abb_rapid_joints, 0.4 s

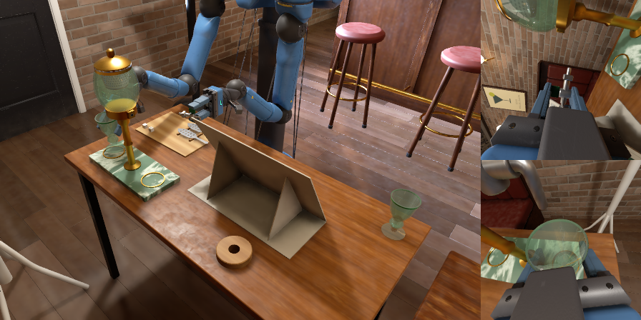R joints -12 30 94 4 -70 -4, 741 -66 860, 78 22 -59, 28 -96 0, 70. L joints -6 -3 136 -16 -44 -79, 574 205 965, 100 8 0, 0 1 -100, 38. Torso joints 477. Base. Camera 1250 1024 1551, -60 -54 -59, -68 73 2
T_ROB_R: MoveAbsJ [-11.6,30.0,93.9,3.9,-69.9,-4.1], vmax, fine, tool0;
T_ROB_R: g_MoveTo 69.6;
T_ROB_L: MoveAbsJ [-6.2,-3.5,136.4,-15.9,-44.1,-78.8], vmax, fine, tool0;
T_ROB_L: g_MoveTo 37.8;
Set_torso [476.8];
Set_base [0.0,0.0,0.0];

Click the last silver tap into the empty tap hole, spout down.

T_ROB_R: MoveAbsJ [-11.6,30.4,91.8,3.6,-68.9,-4.3], vmax, fine, tool0;
T_ROB_R: g_MoveTo 60.8;
T_ROB_L: MoveAbsJ [-6.2,-3.5,136.5,-15.9,-44.1,-78.8], vmax, fine, tool0;
T_ROB_L: g_MoveTo 26.0;
Set_base [0.0,-0.1,0.0];
